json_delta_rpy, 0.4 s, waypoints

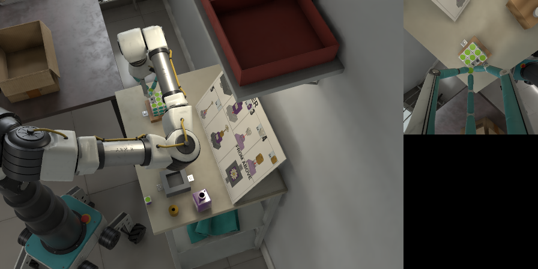R 523 -182 125, 15 1 -99, -87 48 -13, 14, tips 0 -12 198, 13 7 199, -11 6 199. Camera -162 -789 1389, 42 24 -87, 48 -88 -1

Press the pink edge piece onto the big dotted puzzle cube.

{"arm": {"position": {"x": -13.7, "y": -7.8, "z": -10.5}, "rotation": {"roll": -0.7, "pitch": 8.5, "yaw": -15.3}, "grip": 0.00, "thumb": {"thumb_x": 0.0, "thumb_y": 5.4, "thumb_z": -1.9}, "index": {"index_x": -10.0, "index_y": -4.1, "index_z": -3.1}, "middle": {"middle_x": 9.5, "middle_y": -5.1, "middle_z": -3.9}}}
